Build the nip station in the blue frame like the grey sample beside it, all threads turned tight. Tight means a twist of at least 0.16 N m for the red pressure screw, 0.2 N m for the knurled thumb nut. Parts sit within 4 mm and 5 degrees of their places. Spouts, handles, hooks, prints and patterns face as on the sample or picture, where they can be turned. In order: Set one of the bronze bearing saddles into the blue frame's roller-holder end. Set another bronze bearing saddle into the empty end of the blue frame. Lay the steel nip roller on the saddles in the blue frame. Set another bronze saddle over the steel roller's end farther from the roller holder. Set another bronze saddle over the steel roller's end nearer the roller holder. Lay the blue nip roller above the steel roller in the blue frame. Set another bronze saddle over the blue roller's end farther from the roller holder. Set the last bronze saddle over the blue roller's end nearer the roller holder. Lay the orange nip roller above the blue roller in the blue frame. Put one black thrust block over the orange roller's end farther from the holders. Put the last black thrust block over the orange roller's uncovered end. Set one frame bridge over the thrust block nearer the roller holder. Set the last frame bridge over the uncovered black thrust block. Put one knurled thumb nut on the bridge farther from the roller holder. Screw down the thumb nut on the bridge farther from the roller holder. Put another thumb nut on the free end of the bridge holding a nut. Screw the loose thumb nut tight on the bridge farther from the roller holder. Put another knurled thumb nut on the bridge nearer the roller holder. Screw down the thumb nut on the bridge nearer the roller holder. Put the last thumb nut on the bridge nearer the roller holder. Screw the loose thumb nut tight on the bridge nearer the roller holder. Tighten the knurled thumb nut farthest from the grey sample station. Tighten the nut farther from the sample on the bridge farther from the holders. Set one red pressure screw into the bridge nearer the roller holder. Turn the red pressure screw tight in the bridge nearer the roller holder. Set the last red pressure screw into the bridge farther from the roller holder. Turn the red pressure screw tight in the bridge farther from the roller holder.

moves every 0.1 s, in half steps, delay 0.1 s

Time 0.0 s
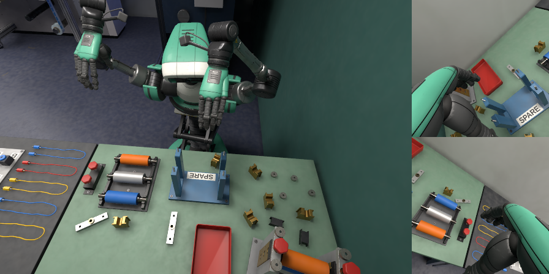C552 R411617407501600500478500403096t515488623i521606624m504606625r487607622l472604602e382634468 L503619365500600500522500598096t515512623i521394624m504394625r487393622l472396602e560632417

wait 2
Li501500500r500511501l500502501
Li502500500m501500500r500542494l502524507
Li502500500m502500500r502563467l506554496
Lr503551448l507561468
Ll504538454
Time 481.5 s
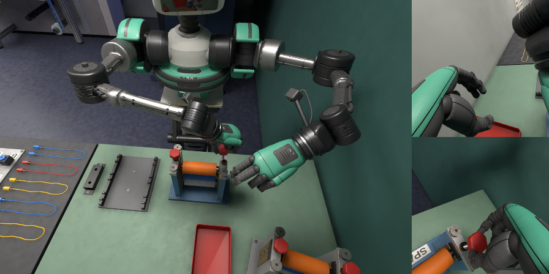C552 R516643348499600500592501539018t514524624i515568625m507545562r490543556l478542551e421598371 L524616311460591508578530554038t515480625i524427625m506426625r490460566l478461560e598597391

R503502500
hold
hold
R494502500
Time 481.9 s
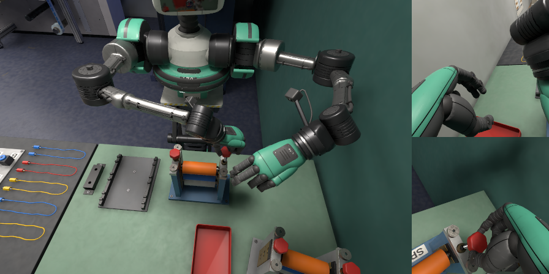C552 R518644347499600500591501541018t514524624i515568625m507545562r490543556l478542551e424599371 L524616311460591508578530554038t515480625i524427625m506426625r490460566l478461560e598597391

R493506499
R494504498
hold
hold
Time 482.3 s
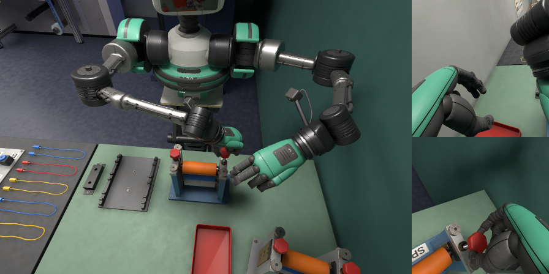C552 R516645347499600500591501541018t514524624i515568625m507545562r490543556l478542551e423599371 L524616311460591508578530554038t515480625i524427625m506426625r490460566l478461560e598597391

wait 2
R499502502
hold
R499504502
hold
R500504500
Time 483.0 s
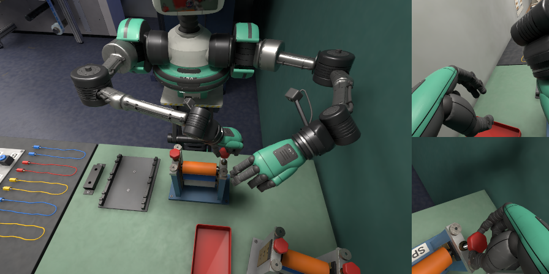C552 R516645347499600500591501541018t514524624i515568625m507545562r490543556l478542551e422600371 L524616311460591508578530554038t515480625i524427625m506426625r490460566l478461560e598597391

R500504500
R500506500
R500510500
R500498500
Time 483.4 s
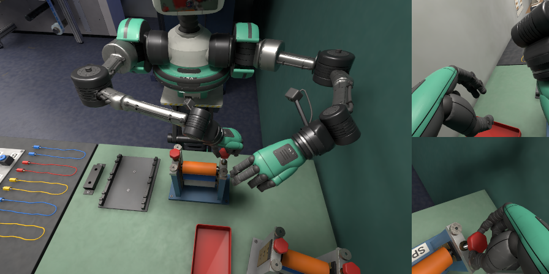C552 R516646347499600500591501541018t514524624i515568625m507545562r490543556l478542551e422600371 L524616311460591508578530554038t515480625i524427625m506426625r490460566l478461560e598597391

hold
hold
hold
hold
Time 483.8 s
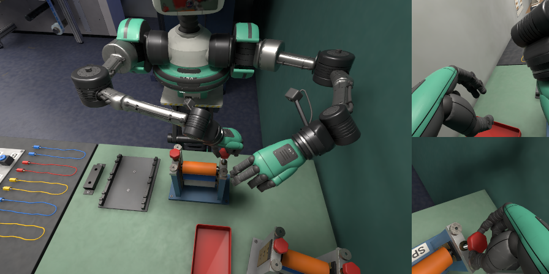C552 R516646347499600500591501541018t514524624i515568625m507545562r490543556l478542551e422600371 L524616311460591508578530554038t515480625i524427625m506426625r490460566l478461560e598597391

hold
R499496502
R500492500
R500488500
